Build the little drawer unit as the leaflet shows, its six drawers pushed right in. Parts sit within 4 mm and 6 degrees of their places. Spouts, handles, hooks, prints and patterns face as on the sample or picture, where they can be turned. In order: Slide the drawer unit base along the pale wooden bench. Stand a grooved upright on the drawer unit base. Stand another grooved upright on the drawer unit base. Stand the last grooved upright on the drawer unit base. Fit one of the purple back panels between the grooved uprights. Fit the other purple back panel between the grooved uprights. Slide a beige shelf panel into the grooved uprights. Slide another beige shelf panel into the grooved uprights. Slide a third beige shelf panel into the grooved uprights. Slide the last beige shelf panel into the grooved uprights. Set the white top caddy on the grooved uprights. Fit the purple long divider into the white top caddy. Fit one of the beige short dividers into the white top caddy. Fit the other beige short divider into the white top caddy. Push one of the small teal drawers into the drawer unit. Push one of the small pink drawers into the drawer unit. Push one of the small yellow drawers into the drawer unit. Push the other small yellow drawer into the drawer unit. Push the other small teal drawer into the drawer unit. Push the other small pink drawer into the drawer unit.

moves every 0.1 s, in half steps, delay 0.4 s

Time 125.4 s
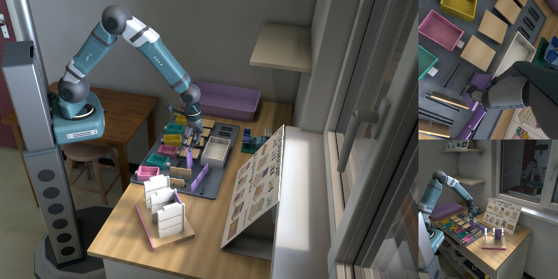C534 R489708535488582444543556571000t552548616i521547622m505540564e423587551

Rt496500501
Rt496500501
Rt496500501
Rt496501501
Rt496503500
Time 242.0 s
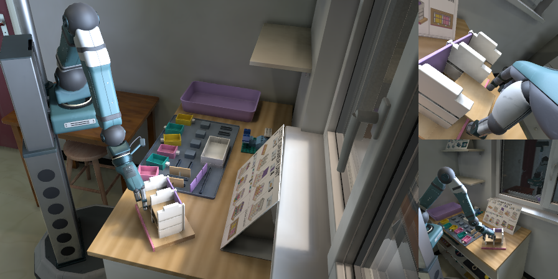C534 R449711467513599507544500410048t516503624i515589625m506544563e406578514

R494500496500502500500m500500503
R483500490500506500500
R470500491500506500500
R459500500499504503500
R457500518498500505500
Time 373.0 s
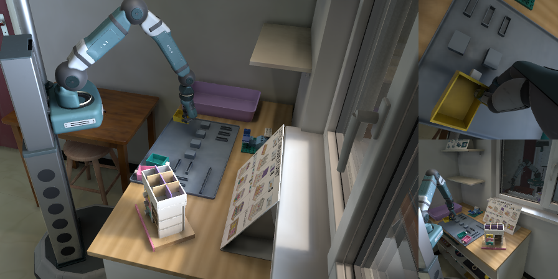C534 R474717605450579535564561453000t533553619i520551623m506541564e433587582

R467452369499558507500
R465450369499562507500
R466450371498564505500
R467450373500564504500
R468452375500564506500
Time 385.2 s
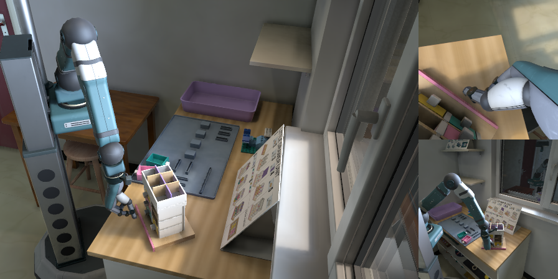C534 R440721465559579519430561463000t551543618i519551622m506541564e406586504

R492498560501458502500
R498498557501458502500
R502500566502448504500
R506502578502436504500
R508502572502436504500
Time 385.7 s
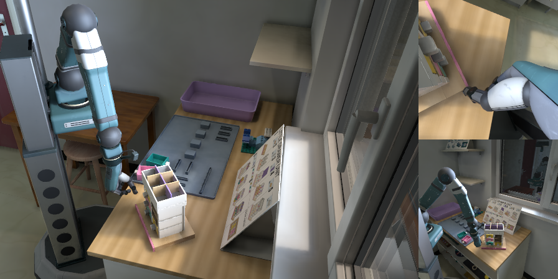C534 R434720489541581542452559435000t551543618i519551622m506541564e405578512

R512500560501442502500
R516500554501444502500
R522500554501442502500
R529502555501436502500
R533502553501430502500
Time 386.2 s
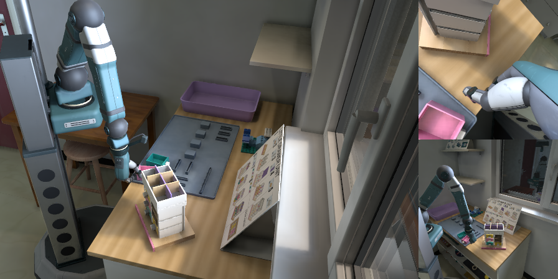C534 R433720508512581557488558420000t551543618i519551622m506541564e409576519

R536502550502432504500
R537500543501438502500
R540500540501440502500
R544500538501440502500
R552502537501436502500
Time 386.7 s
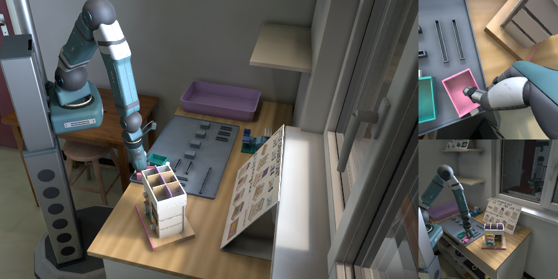C534 R439721522477581554534559427000t551543618i519551622m506541564e416576527

R554506536501436502500
R539516525501454502500
R520522511500478500500
R508516503500492500500
hold
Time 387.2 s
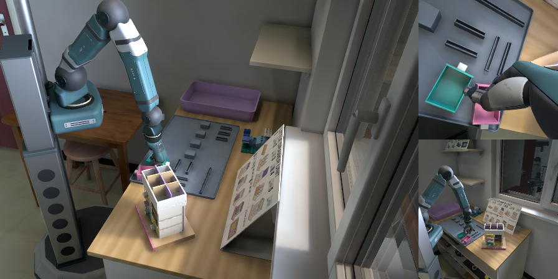C534 R450721531449580532568560458000t551543618i519551622m506541564e424579535

hold
hold
Rt499502500i501496499
Rt503503498
hold
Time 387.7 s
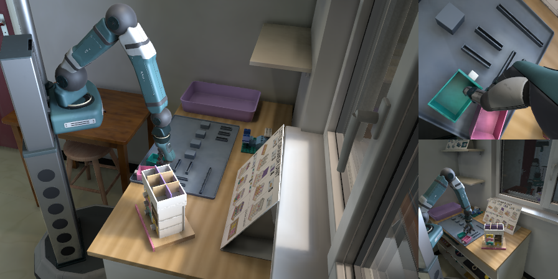C534 R454724534444579523573561470000t551543618i519551622m506541564e430583538

hold
Rt502500499
hold
Rt501500500
hold
hold
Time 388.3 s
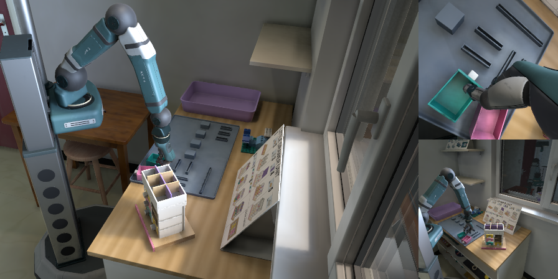C534 R454724534444579523573561470000t555546616i520547621m506541564e430583538

R500514500499500498500
R499526498
R499532498
R500530500
R500518500
R500506500
hold
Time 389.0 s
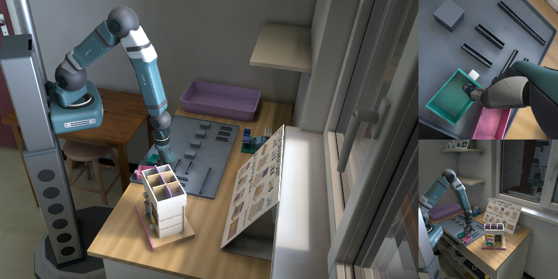C534 R454728534444580523574560469000t555546616i520547621m506541564e432585537

hold
Rt488503502
hold
Rt488503502
Rt488503501
Rt488504500
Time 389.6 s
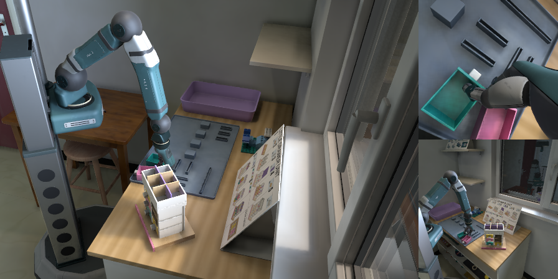C534 R454731534444580523574560469000t555546616i520547621m506541564e434588536

Rt488505499
Rt489508497
Rt489510495
Rt490511494i501497498
Rt490510495
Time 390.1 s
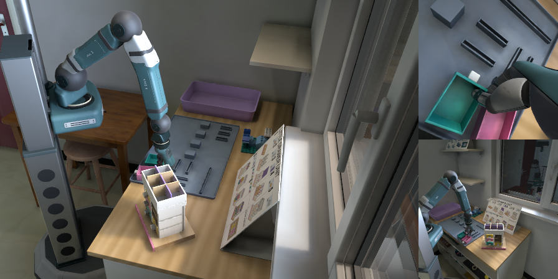C534 R454731534445580523574560469000t536550619i520548622m506541564e434588536

Ri500496498
hold
R500498500
R500484500
R499462498500504500500
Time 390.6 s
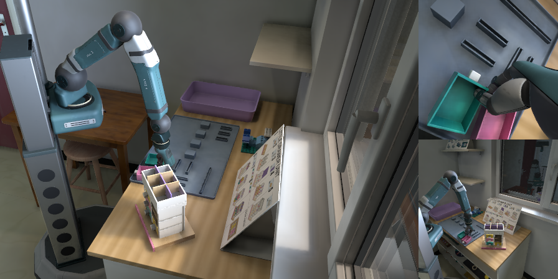C534 R454731534444580523574560469000t535552618i521549622m506541564e434588536

R497434482500518500500
R493412462501536502500
R487402438502556506500
R484402424502572506500
R482400419502578506500
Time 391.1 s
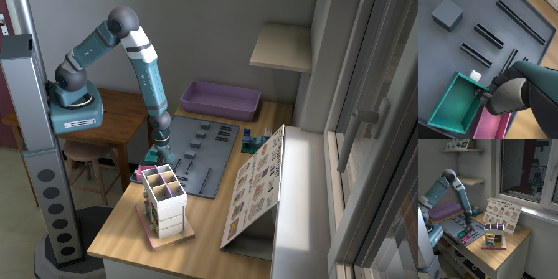C534 R454726533445580524573560467000t534552618i521549622m506541564e432585537

R481400417503578507500
R481402417503578507500
R482406419503578507500
R481416421501576508500
R480430426501572508500
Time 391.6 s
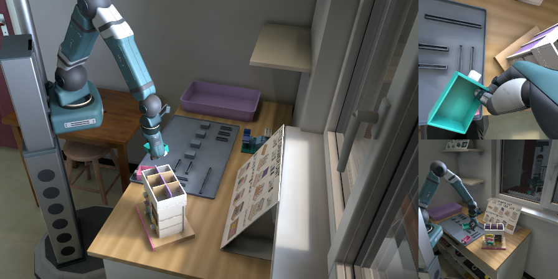C534 R451699516466578552541562434000t534552618i521549622m506541564e411570535

R485452437500560506500
R489474448500548506500
R490490444500552506500
R484498429501564508500
R479500418502572510500
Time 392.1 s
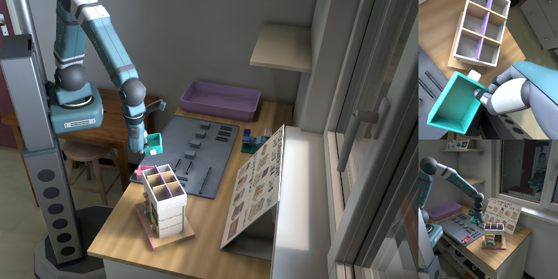C534 R446677496503576565486564425000t534552618i521549622m506541564e397565535

R480500415500576511500
R482500414500576511500
R483502416500574511500
R486510430499560509500
R490524450499544507500
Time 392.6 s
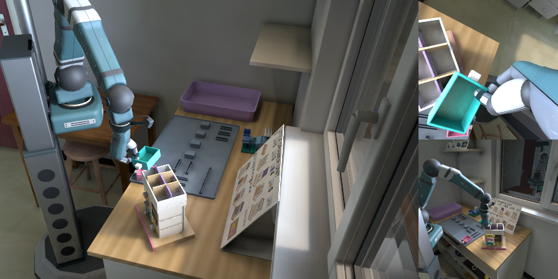C534 R443675477532577555443562446000t534552618i521549622m506541564e396567527

R496550469500528504500
R498578479500518504500
R498606484499514503500
R498626486499512503500
R501624491499510503500
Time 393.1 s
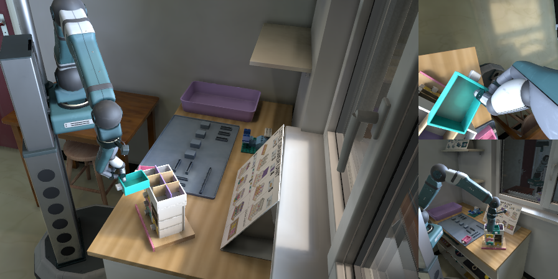C534 R439679458550581532419556485000t534552618i521549622m506541564e398573516

R505608496498508501500
R515566505498502501500
R526526511500496500500
R521504509
hold
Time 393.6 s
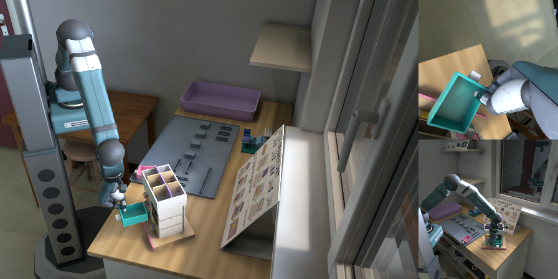C534 R439708453551582527416554494000t534552618i521549622m506541564e404586502

hold
hold
R504500500500498500500
R509500501
R509500501502496499500
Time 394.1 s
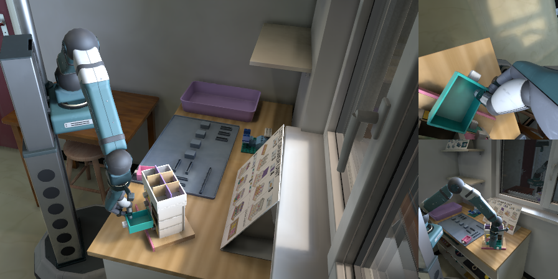C534 R443714455550582527416554493000t534552618i521549622m506541564e408592499

R508498499
hold
R502500499500500500500
hold
hold
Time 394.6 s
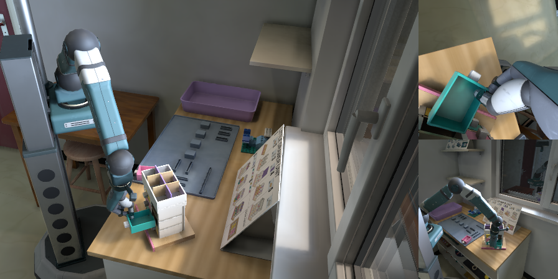C534 R444714455549582529416554492000t534552618i521549622m506541564e409592499

R505500502
R509500505501500502500
R511500506
R509500505
R505500502
hold
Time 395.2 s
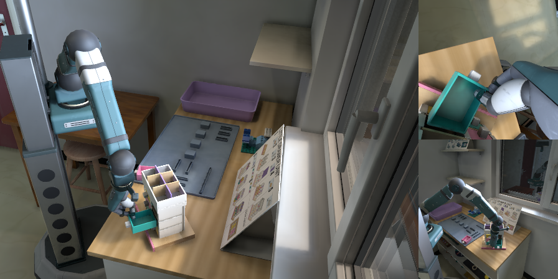C534 R445714455549582529416553492000t534552618i521549622m506541564e410593499

hold
hold
R506500504
R515500509
R520500511
R522500512500498500500
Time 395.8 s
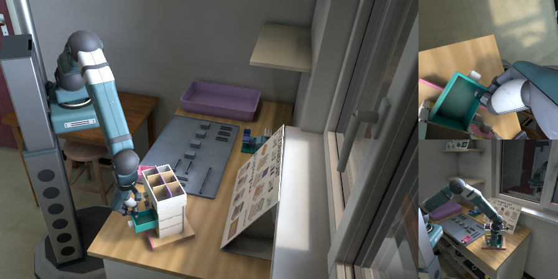C534 R447715456549582529416553492000t534552618i521549622m506541564e411593500

R522502512t494506498i500497499
R522502512500500500500
R520502511
R516500508500500500500
R509500505
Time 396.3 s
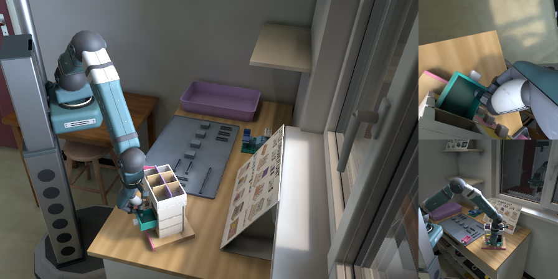C534 R451715458548583529415552491000t534552618i521549622m506541564e413593501

R503500503500500500500
hold
hold
Rt504493503i500499500
Rt504490504i500499500
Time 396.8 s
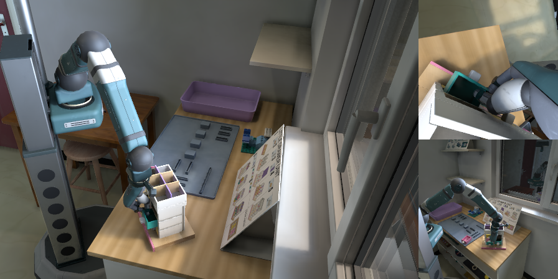C534 R456715460547583529415552491000t535552618i521549622m506541564e416594502

Rt504489504i500501500
Rt504492502i500501500
Rt502501499
Rt500505498
Rt500506498
hold
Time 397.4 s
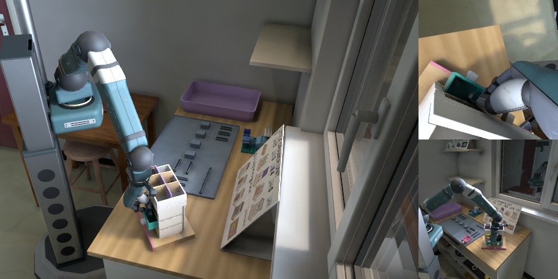C534 R456715461547583529415552491000t539542622i521549622m506541564e416594502

hold
R499500503
R497498503
R497490503
R499480503
R500468500
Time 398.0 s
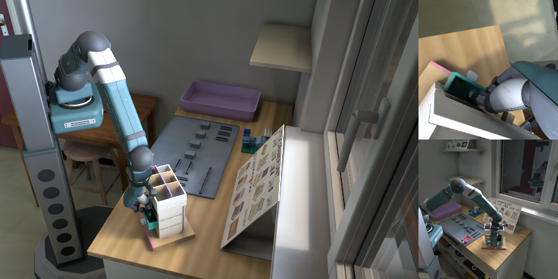C534 R456715460547583529415552491000t541547620i521550622m506541564e416594502

R499460498
R494468492497498497500
R485482480492496490500
R473494461482492483500
R463502446474490478500
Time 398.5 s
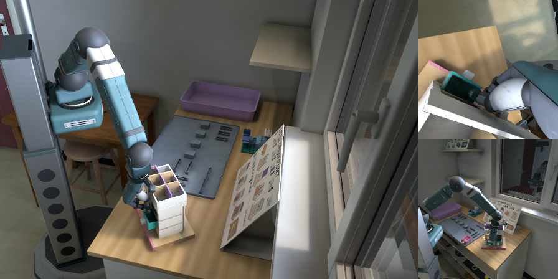C534 R455711461547583529415552491000t541547620i521550622m506541564e415591504

R460512445472490479500
R467522453474490485500
R484536472484494492500
R496546491
R503546501
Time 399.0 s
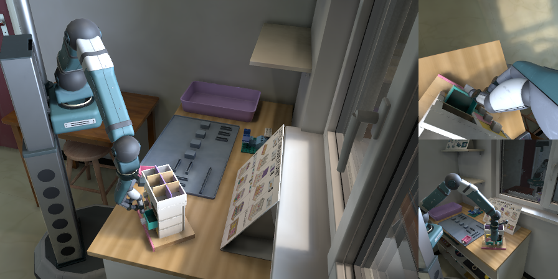C534 R450707453555581522422559480000t541547620i521550622m506541564e408586505

R503538503500500500500
R501522502
hold
hold
hold
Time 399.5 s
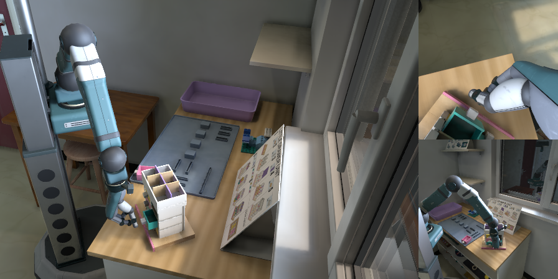C534 R447716447560579515427561469000t541547620i521550622m506541564e407590500

R510498504t503500499
R522496511499500498500
R533492517499502498500t503500499
R535492518t503500499
R532494515
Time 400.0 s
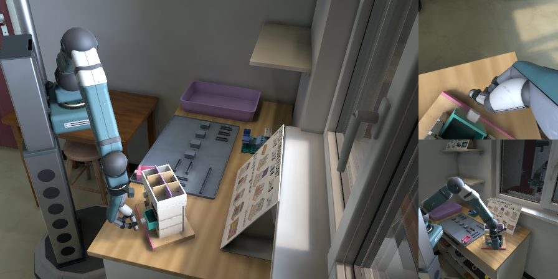C534 R447719447560579515427561469000t541547620i521550622m506541564e407591499

R524496512t503500500
R516498508t503500500
R511498506500498500500t503500499
Rt503500499
hold
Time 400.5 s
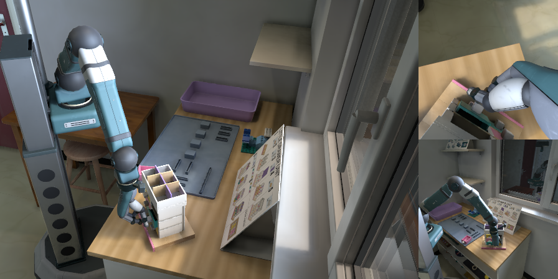C534 R455717451561578514428562469000t546547618i521550622m506541564e411591502

hold
R487498495500504500500
R471494493500506500500
R450482505500508500500
R440474523500508500500
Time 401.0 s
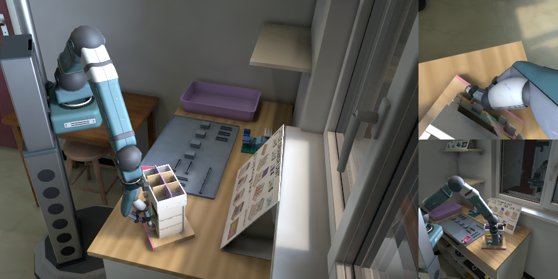C534 R457717452561578515428562469000t550547617i521550622m506541564e412591503

R448476530500506500500
R465482525500504500500
R486492512
R495498504
hold
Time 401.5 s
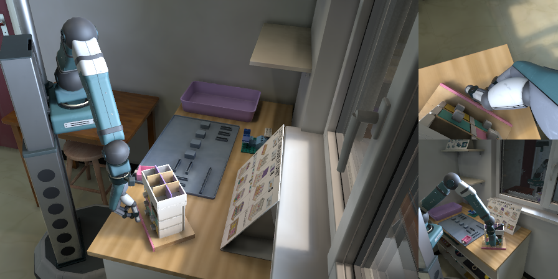C534 R446713454562578511426562473000t550547617i521550622m506541564e407586504

hold
R504486500500490500500
R510470502499480503500
R517442504499462503500
R525418507498444505500
R534394508498424505500
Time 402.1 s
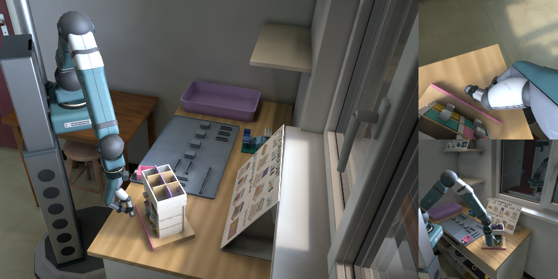C534 R443711456562578510426562474000t550547617i521550622m506541564e404582507

R539388510499412507500
R541412515499408507500
R539446521499404507500
R536474524499404507500
R533488527498406505500
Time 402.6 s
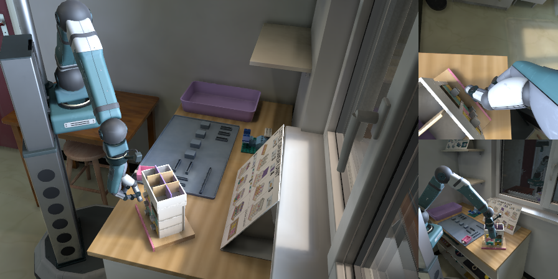C534 R448694458550580533442559444000t550547617i521550622m506541564e401575515

R526496526498418505500
R521498526497430503500
R519500531497426503500
R519500535498414505500
R518500543498406505500
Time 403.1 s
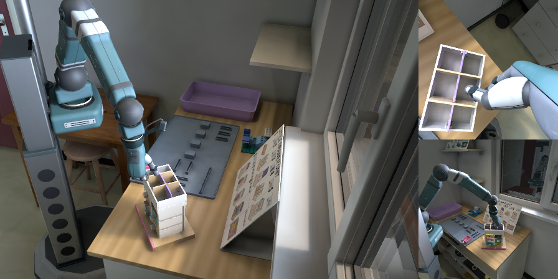C534 R456680465504583556502556417000t550547617i521550622m506541564e403574519

R515500548498404505500
R510500550498404505500
R507502553498404505500
R503506555500402504500
R498514557500402504500
